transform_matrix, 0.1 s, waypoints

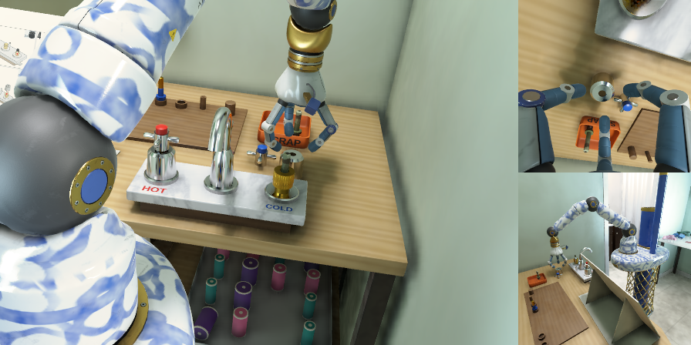R 580 -203 923, 1 0 -100, 27 96 0, 60, tips 0 -38 139, 33 19 140, -33 19 140. Base. Camera -282 -191 1372, 85 4 -52, 11 -99 10
matrix: -0.962 0.272 0.007 0.580 0.272 0.962 0.000 -0.203 -0.007 0.002 -1.000 0.923; gripper: 0.060; thumb: 0.000 -0.038 0.139; index: 0.033 0.019 0.140; middle: -0.033 0.019 0.140
base: 0.000 0.000 0.000

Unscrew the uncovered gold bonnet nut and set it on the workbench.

matrix: -0.919 0.393 0.006 0.566 0.393 0.919 0.002 -0.202 -0.005 0.005 -1.000 0.941; gripper: 0.050; thumb: 0.000 -0.033 0.133; index: 0.029 0.016 0.133; middle: -0.028 0.017 0.133
